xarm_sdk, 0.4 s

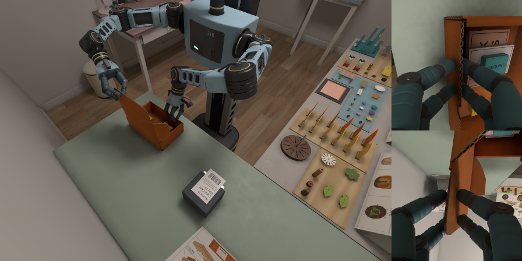R 554 -64 251, 18 80 -57, -98 14 -11, 9, tips 19 -18 131, 19 7 132, -19 7 132, -19 -10 132. L 396 42 61, 34 1 -94, 94 4 34, 1, tips 19 8 132, 19 -9 131, -19 -8 132, -19 10 132. Base. Camera 756 515 752, -44 -39 -81, -67 74 0
right.set_servo_cartesian([553.8, -63.8, 251.4, -169.1, 54.7, -89.3])
right.set_gripper_position(68)
right.move_thumb(18.6, -18.1, 131.1)
right.move_index(18.6, 7.0, 132.0)
right.move_middle(-18.6, 7.2, 132.1)
right.move_ring(-18.6, -9.5, 132.3)
left.set_servo_cartesian([396.3, 42.2, 61.5, 159.9, 0.0, 92.2])
left.set_gripper_position(8)
left.move_thumb(18.9, 8.5, 132.0)
left.move_index(18.6, -8.8, 131.5)
left.move_middle(-18.6, -8.5, 132.3)
left.move_ring(-18.6, 9.5, 132.1)
base.move(0.0, 0.0, 0.0)

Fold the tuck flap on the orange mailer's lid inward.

right.set_servo_cartesian([547.6, -64.4, 249.7, -154.0, 53.5, -73.9])
right.set_gripper_position(0)
right.move_thumb(18.6, -1.0, 124.2)
right.move_index(18.6, -17.3, 116.3)
right.move_middle(-18.6, -17.9, 116.4)
right.move_ring(-18.6, 16.9, 116.9)
left.set_servo_cartesian([396.5, 42.3, 61.3, 159.9, 0.0, 92.3])
left.set_gripper_position(1)
left.move_thumb(18.9, -9.8, 121.4)
left.move_index(18.6, 16.7, 116.3)
left.move_middle(-18.6, 19.0, 115.7)
left.move_ring(-18.6, -19.6, 115.7)
